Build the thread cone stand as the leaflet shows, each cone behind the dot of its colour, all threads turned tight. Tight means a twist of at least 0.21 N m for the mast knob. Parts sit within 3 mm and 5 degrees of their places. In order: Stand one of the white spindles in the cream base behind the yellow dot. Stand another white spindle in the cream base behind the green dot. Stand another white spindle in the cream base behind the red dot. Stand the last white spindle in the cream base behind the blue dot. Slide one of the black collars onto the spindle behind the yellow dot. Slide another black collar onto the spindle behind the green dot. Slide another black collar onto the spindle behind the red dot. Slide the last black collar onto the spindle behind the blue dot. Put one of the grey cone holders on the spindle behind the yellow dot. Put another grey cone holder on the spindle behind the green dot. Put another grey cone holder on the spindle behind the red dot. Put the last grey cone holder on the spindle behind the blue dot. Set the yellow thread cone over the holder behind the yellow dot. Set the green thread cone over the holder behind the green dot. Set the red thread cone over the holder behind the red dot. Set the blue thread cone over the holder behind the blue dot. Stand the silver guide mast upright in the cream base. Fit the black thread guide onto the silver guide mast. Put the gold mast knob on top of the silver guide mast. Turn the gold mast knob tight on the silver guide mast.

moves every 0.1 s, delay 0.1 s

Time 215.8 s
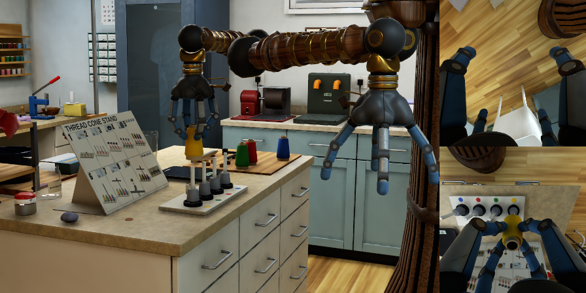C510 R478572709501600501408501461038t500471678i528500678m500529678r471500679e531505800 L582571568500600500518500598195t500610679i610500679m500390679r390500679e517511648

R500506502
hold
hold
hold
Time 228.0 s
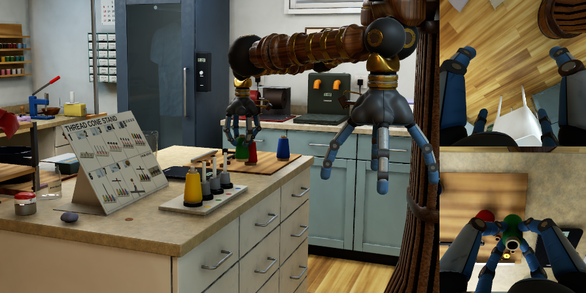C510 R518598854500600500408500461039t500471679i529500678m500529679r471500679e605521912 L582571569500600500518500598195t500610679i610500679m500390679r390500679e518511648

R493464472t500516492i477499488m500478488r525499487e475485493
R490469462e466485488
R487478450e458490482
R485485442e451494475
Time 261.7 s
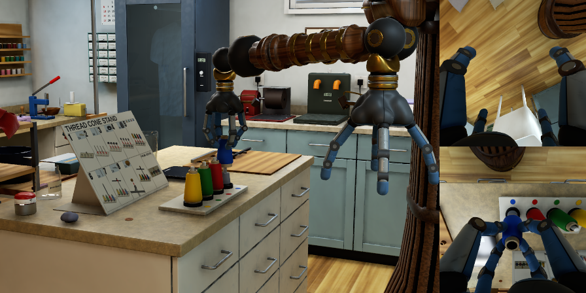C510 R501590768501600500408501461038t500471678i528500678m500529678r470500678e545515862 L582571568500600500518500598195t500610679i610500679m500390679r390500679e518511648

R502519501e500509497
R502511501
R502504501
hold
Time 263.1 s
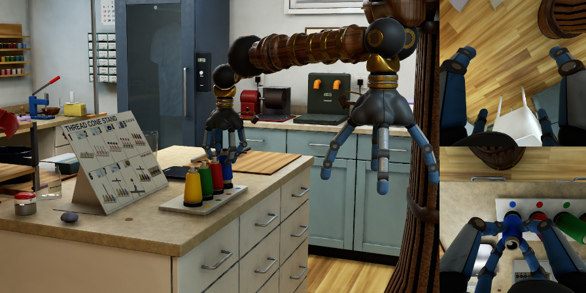C510 R501602767500600501408500461038t500471678i528500678m500529678r470500678e545521861 L582571568500600500518500598195t500610679i610500679m500390679r390500679e518511648

R501508501
R502507501
hold
hold
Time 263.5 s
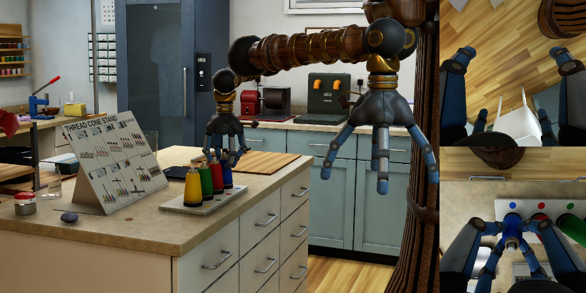C510 R501606767500600501408500461038t500471678i527500678m499529678r470500678e546523861 L582571568500600500518500598195t500610679i610500679m500390679r390500679e518511648

Rr523499487
hold
R501501501t500511495i484498492m499485493r518499491
Rt500504499i494499498m500495498r506500498
Rt500499500i501500500m500501500r499500500
Rt500499500i501500500m500501500r499500500
Rt500498500i502500500m500502500r499500500
Rt500498500i502500500m500502500r498500500
Rt500494500i507500500m500506500r494500500
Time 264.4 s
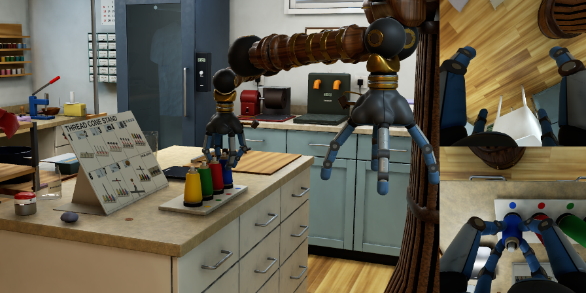C510 R501606767500600501408500461043t500469678i530500678m499531678r468500679e546523861 L582571568500600500518500598195t500610679i610500679m500390679r390500679e518511648

Rt500493500i509500500m500507500r493500500
Rr495500500
hold
R501498500
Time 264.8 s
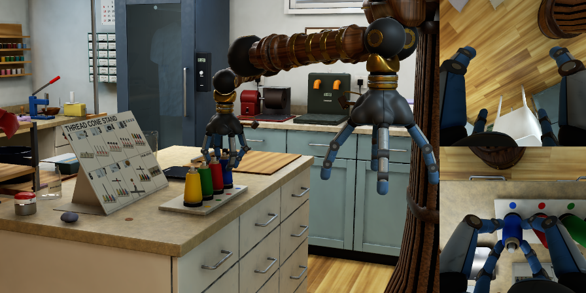C510 R501606767500600501408500461056t500462678i538500678m499537678r462500679e546523861 L582571568500600500518500598195t500610679i610500679m500390679r390500679e518511648

R501493500
R501486501
R501475502m501501500e498485502
R502465504500499500500e498479504
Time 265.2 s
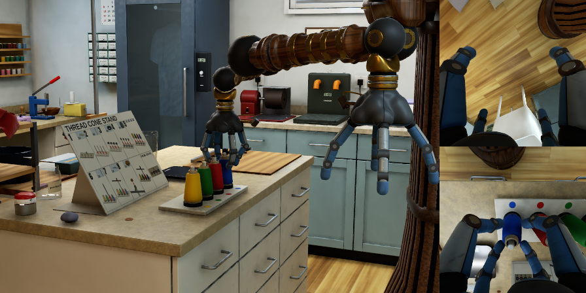C510 R501603767499600501408500461058t500461678i539500678m499538678r461500679e546522861 L582571568500600500518500598195t500610679i610500679m500390679r390500679e518511648

R500460511500496500500e501477509
R500463521500493499500t500502500i498500500m500499500r502500500
R498474536500490499500t500504500i493500500m500493500r504500500
R497488549500486499500i491500500m500491500r504500500e521491533
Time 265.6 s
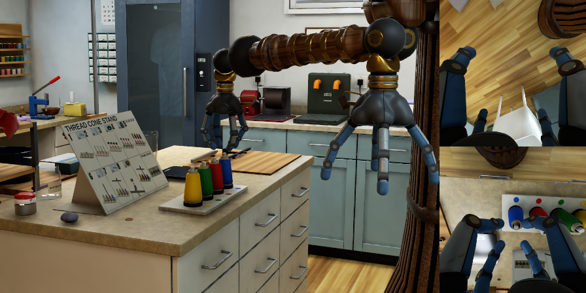C510 R501587772499600501410500456058t500462678i539500678m500539678r461500679e547512866 L582571568500600500518500598195t500610679i610500679m500390679r390500679e518511648

R496498559500482500500t500504500i496500500m500496500r504500500e526495536
R496504564500480500500t500504500i496500500m500496500r504500500e530499537
R496506566500480499500t500504500r504500500e531499535
R496507566500480500500t500499500i499500500m500499500r501500500e530500530
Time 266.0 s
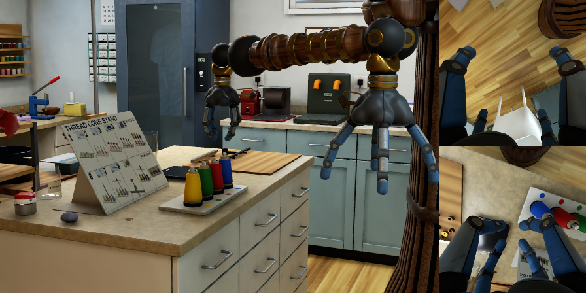C510 R498585796499600500425500434046t500467678i532500679m500532678r466500679e558510882 L582571568500600500518500598195t500610679i610500679m500390679r390500679e518511648

R495506565501480500500t500504498i493500497m500493497r507500497e530499528
R496506565501480500500t500502500i499500500m500499500r502500500e527499523
R496506565500480500500t500503499i495500498m500496498r505500498e528499522
R496506566500480500500t500507497i489500495m500489495r511500495e526498519
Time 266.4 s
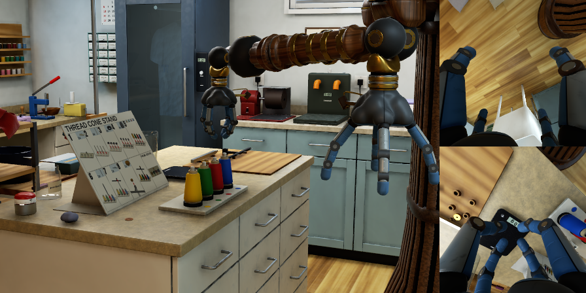C510 R496588825500600500449500414038t500470677i527500677m500527677r471500677e572509896 L582571568500600500518500598195t500610679i610500679m500390679r390500679e518511648

R496507566501480500500t500500501i502500501m500502501r499500501e524501516
R496507565501480500500t500500501i500500501m500500501r500500501e521501513
R496506565500480500500t500504498i495500498m500495498r506500498e519502511
R495506565500480501500t500498501i505500502m500504502r496500502e516501509
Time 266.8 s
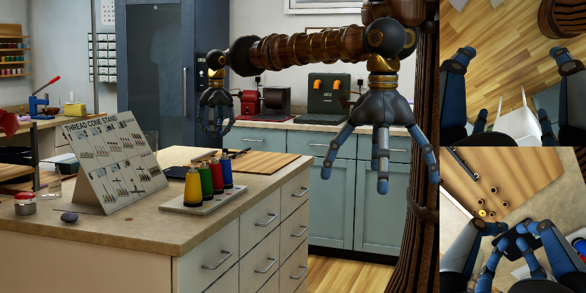C510 R493591854500600500477500403034t500472678i525500677m500525677r474500677e584509904 L582571568500600500518500598195t500610679i610500679m500390679r390500679e518511648

R495506565501480501500e511501506
R496506565501480501500e507502504
R496506565501480501500e504504502
R495506564501481501500e500503500
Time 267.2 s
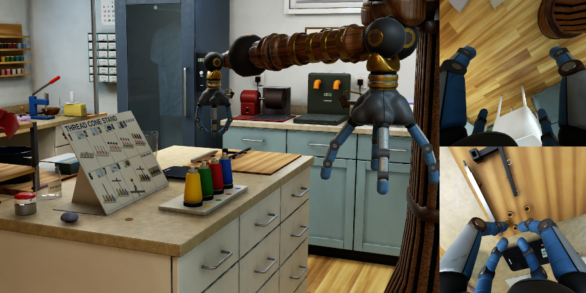C510 R490595883500600499508499400038t500471679i529500678m500528678r471500678e591509908 L582571568500600500518500598195t500610679i610500679m500390679r390500679e518511648

R496505559501482501500e495504498
R497506553501483501500e494505497
R497510540501487501500e491506495
R498514527502492501500
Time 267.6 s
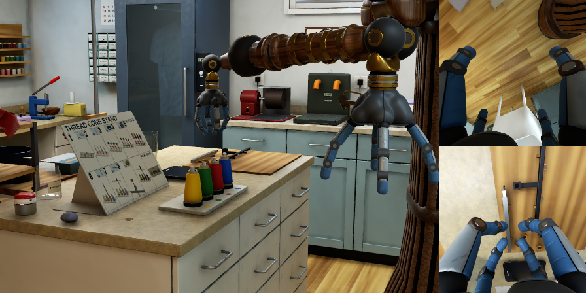C510 R488598910500600499536499407039t500470679i530500679m500529679r470500679e591511908 L582571569500600500518500598195t500610679i610500679m500390679r390500679e518511648

R499514513502496501500
R500512503501498500500
R500506499
R501502499
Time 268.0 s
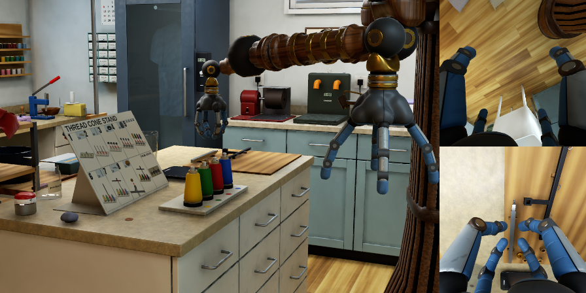C510 R487604917500600499544499410039t500470679i530500679m500529679r470500679e589515906 L582571569500600500518500598195t500610679i610500679m500390679r390500679e518511648

hold
hold
hold
hold
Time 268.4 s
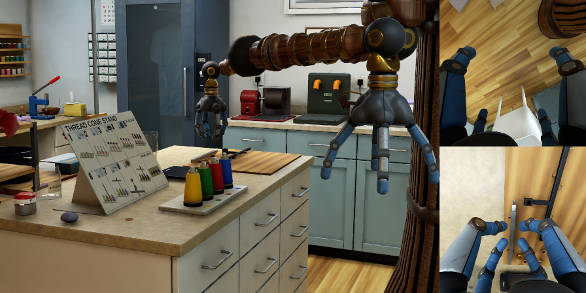C510 R487605917500600500544500410039t500470679i530500679m500529679r470500679e589515906 L582571569500600500518500598195t500610679i610500679m500390679r390500679e518511648

R501499499
R501499498
hold
hold
R501499500
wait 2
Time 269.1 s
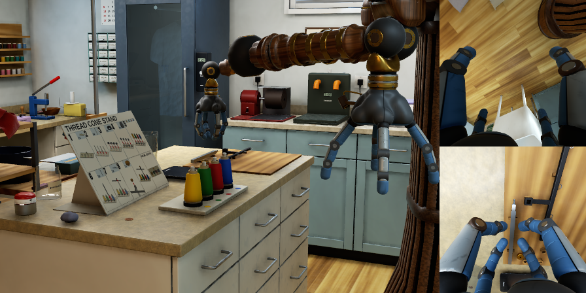C510 R487605917500600500544500410039t500470679i530500679m500529679r470500679e589515906 L582571569500600500518500598195t500610679i610500679m500390679r390500679e518511648

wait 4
R501503500
R502509500
R502519499
R502527499500501501500e495513495
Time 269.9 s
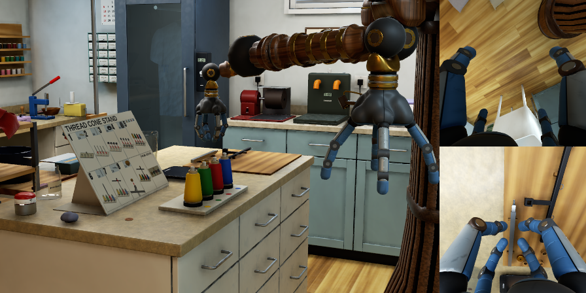C510 R487608917500600500544500410039t500470679i530500679m500529679r470500679e589516906 L582571569500600500518500598195t500610679i610500679m500390679r390500679e518511648

R501529500
R501526500
R502520499
R501512500
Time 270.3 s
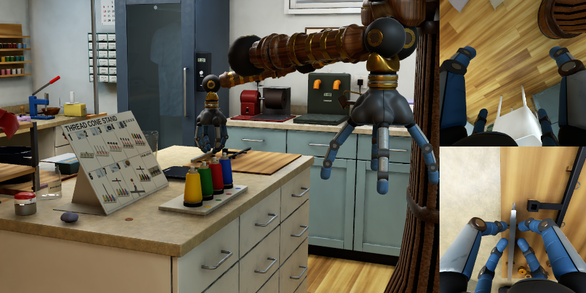C510 R487620917500600499543500410039t500470679i530500679m500529679r470500679e588522904 L582571569500600500518500598195t500610679i610500679m500390679r390500679e518511648

R501505500
hold
hold
Rt500503500i497500500m500498500r503500500
Rt500505500i495500500m500496500r505500500
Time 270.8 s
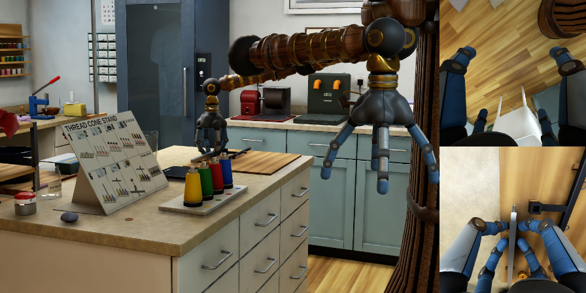C510 R487622917500600500543500410039t500470679i530500679m500529679r470500679e588525903 L582571569500600500518500598195t500610679i610500679m500390679r390500679e518511648

Rt500505500m500496500
Rt500505500i495500500m500495500r505500500
Rt500505500i495500500m500495500r505500500
Rt500505500i495500500m500495500r505500500
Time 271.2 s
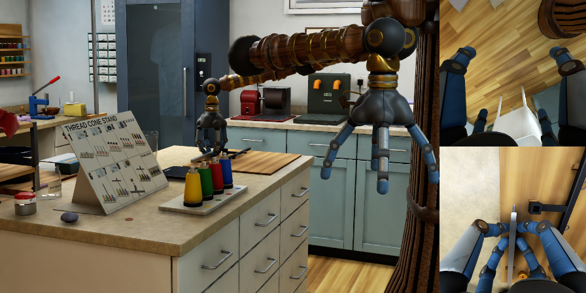C510 R487622917500600500543500410029t500476679i525500679m500525679r475500679e588525903 L582571569500600500518500598195t500610679i610500679m500390679r390500679e518511648

Rt500505500i497500500m500495500r501500500
Rt500499500i500499499m500495500
Rt500504498i493499497m500495498r507501497
Rt500512493i482499490m499485491r519501490
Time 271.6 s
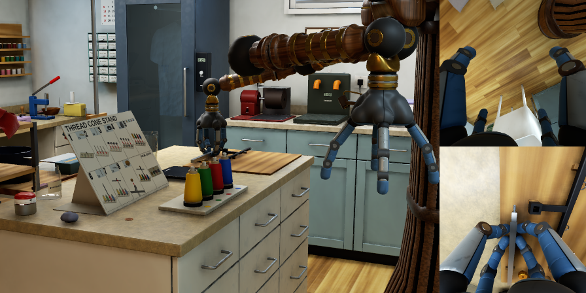C510 R487622917500600500543500410022t500480680i523501680m501520680r477499680e588524904 L582571569500600500518500598195t500610679i610500679m500390679r390500679e518511648

Rt500519489i473499484m499476484r528501484
Rt500520488i473497483m498474483r527502483
Ri475494484m494476484r521506487
Ri475492485m493477485r517508489
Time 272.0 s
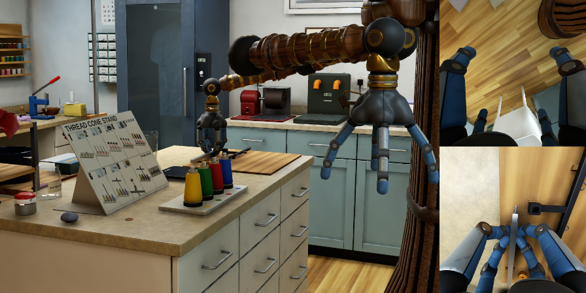C510 R487623917500600500543500410013t500484677i518505677m505516676r487495675e588525904 L582571569500600500518500598195t500610679i610500679m500390679r390500679e518511648

Ri475491484r517509489
R500499499500500500500m493477485
Ri475490484r517510489
R500498498
R500493498t501517489i475488484m492477484r517512489
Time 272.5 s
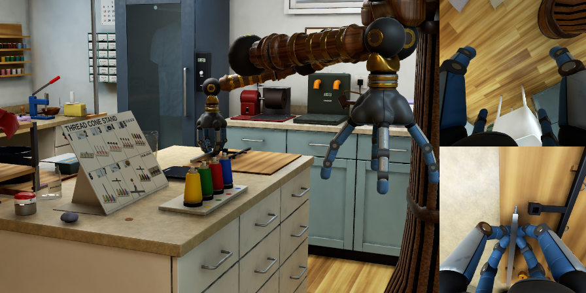C510 R487623917500600500543500410013t500484677i517505677m504516676r487495675e588525903 L582571569500600500518500598195t500610679i610500679m500390679r390500679e518511648

R500485499
R501473498500499501500t501517489i475487484m491477484r517513489
R502464496t501517490i476486484r517514489e505480506
R501459490501497503500e507478508
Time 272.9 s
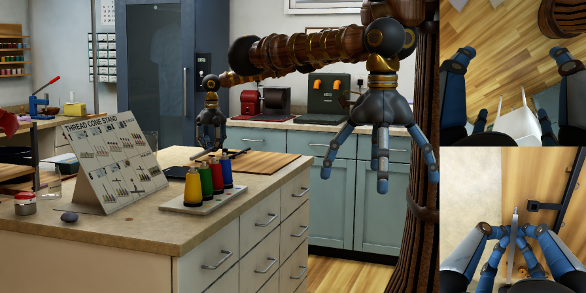C510 R487617917499600500543501410013t500484677i517505677m504516676r486495675e589522905 L582571569500600500518500598195t500610679i610500679m500390679r390500679e518511648

R500458483502494506500t501517490i476485484m491476484r517515489e513480510
R500461472504489510500t501517489i475484484m490476484e522482513
R499465462505486513500t501517489r517516489e523486512
R499471455506483515500t502517489i475483483e523491510
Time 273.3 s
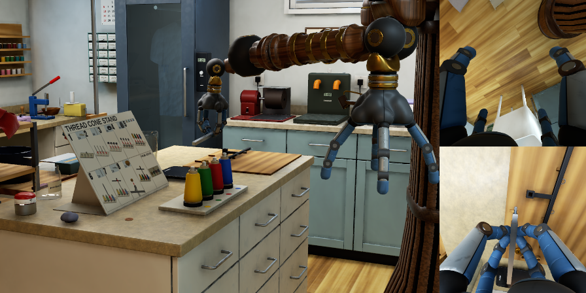C510 R486599909490599505552509415013t500484677i517505677m504516676r486495676e597512911 L582571569500600500518500598195t500610679i610500679m500390679r390500679e518511648

R498475451507481516500t502517489i475482483m489476484r516517489e524494509
R499480449506481517500t502517489r516518489e520499507
R499479449506481517500t502517489i475481483
R499479449506481518500t502517489
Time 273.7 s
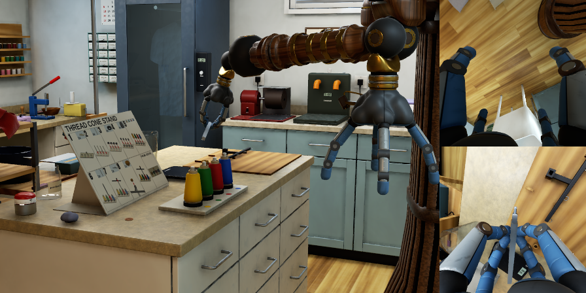C510 R485588888465593509568532434013t500484677i517504677m504516677r486496676e608508915 L582571568500600500518500598195t500610679i610500679m500390679r390500679e518511648

R499480450506481518500t502517489m488476483
R498481450507480518500t502517489
R498481450507480518500t502517489m487476483
R498481449507481518500t502517489
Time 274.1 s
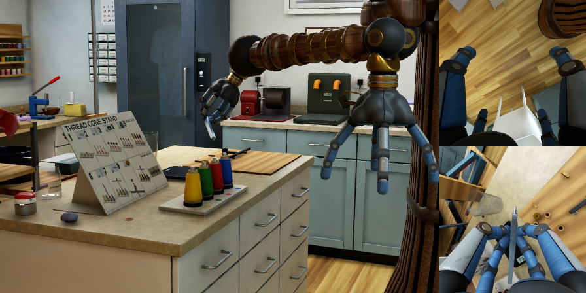C510 R483578866439579505571557460013t500484677i517504677m504516677r486496676e615511917 L582571569500600500518500598195t500610679i610500679m500390679r390500679e518511648

R498482450507481518500t502517489
R498483450507480518500t502517489
R498483450507480518500t503517489m486475483
R497483450507480518500t503517489
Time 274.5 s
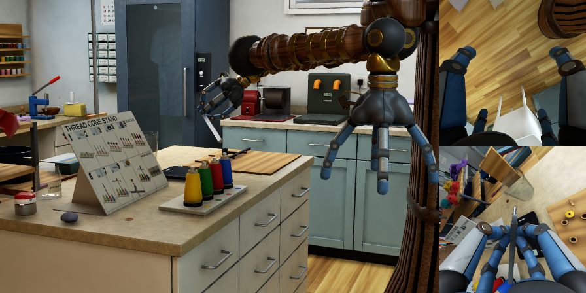C510 R481570842421560492561579488013t500484677i517504677m504516677r486496676e616519916 L582571568500600500518500598195t500610679i610500679m500390679r390500679e518511648

R497485450507480518500t503518489
R497485450507480518500t503518489m485475483e494526492
R497485450507480518500t503518489
R496486450507479519500t503518489r517518489
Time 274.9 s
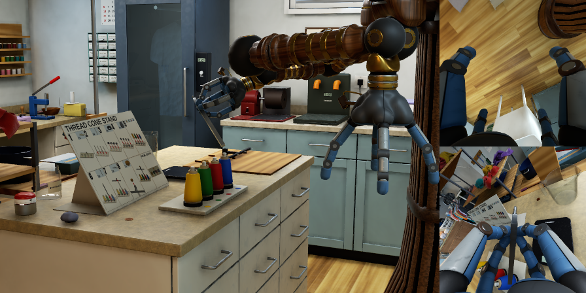C510 R479562819412539472537592514013t500484677i517504677m504516677r486496676e614528913 L582571568500600500518500598195t500610679i610500679m500390679r390500679e518511648

R496487450507479519500t503518489
R495487450507480518500t503518488
R495488450507480518500t503518489m484475483
R495488450508479519500t503518488m484475482
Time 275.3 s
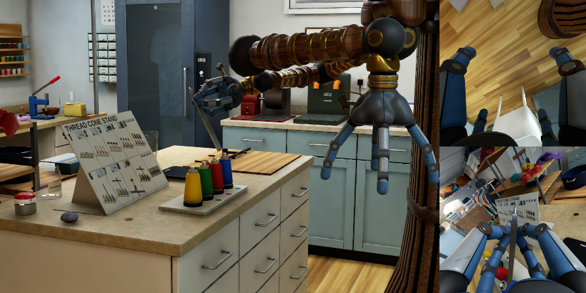C510 R477555796416520449503595531013t500484677i517504677m504516677r486496676e606535909 L582571568500600500518500598195t500610679i610500679m500390679r390500679e518511648

R495488450508479519500t503518488
R494488450507480518500t503518488m484475482
R494488450507480518500t504518489
R494492451508480518500t504518489m483475482
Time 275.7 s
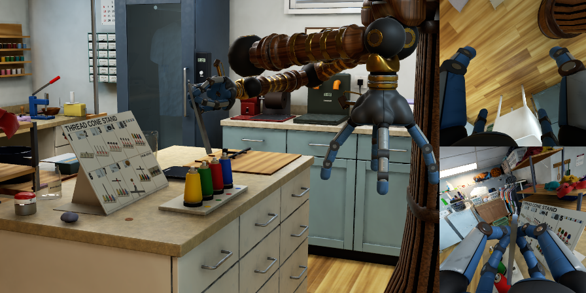C510 R476549772433506426466586538013t500484677i517504677m503516677r486496676e593538902 L582571568500600500518500598195t500610679i610500679m500390679r390500679e518511648

R493497453508481517500t504518489e459506471
R494511461506484514500t504518489e467513470
R496524471504488511500t504518489e478521472
R499532484502493507500t504518488
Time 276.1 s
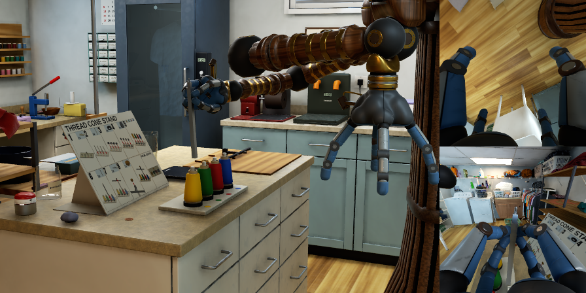C510 R474549750455501411436570533013t500484677i517505677m503516677r486496676e577541890 L582571568500600500518500598195t500610679i610500679m500390679r390500679e518511648

R500535494501497503500t504518488
R501527499t504518488
R501516500t504518488
R501507501t504518488
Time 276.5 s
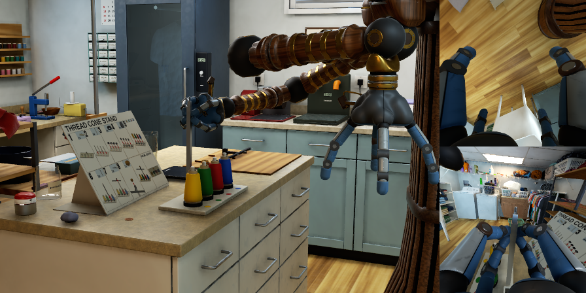C510 R474563745462500408429564529013t500484677i517505677m503516677r486496676e576552883 L582571568500600500518500598195t500610679i610500679m500390679r390500679e518511648

Rt504518488
Rt504518488
Rt504518488
Rt504518488
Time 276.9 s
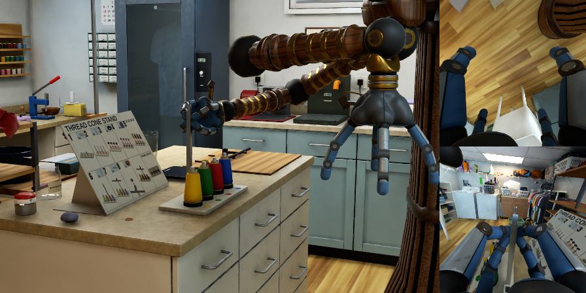C510 R474566745461500408430564530013t500484677i517505677m503516677r486496676e576553882 L582571568500600500518500598195t500610679i610500679m500390679r390500679e518511648

Rt504518488
Rt504518488
R501499502t504518488
Rt504518488
Rt504518488
Rt504518488
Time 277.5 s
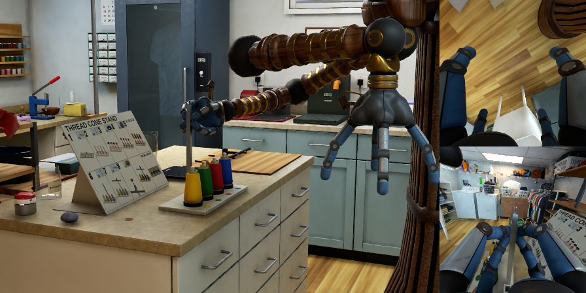C510 R473566746461500408430565530013t500484677i517505677m503516677r486496676e576553882 L582571568500600500518500598195t500610679i610500679m500390679r390500679e518511648

Rt504518488r518518488
Rt504518488
Rt504518488
Rt504518488
Rt504518488
Rt504518488
R502500502t504518488
R503502503501500499500t504518488
R503505503502500499500t504518488
R503505503t504518488
R502505502501500500500t504518488
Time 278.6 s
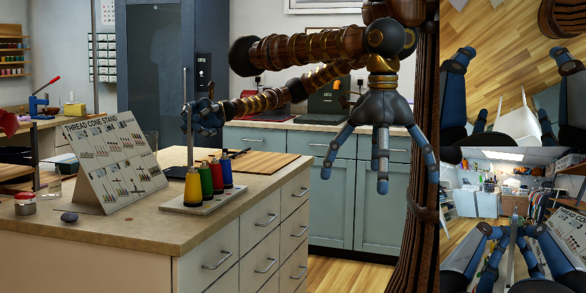C510 R474568746461502408430565531013t500484677i517505677m503516677r486496676e577552883 L582571568500600500518500598195t500610679i610500679m500390679r390500679e518511648

R501505501t504518488
R501505500t504518488
R502504501t504518488
R502502501t504518488
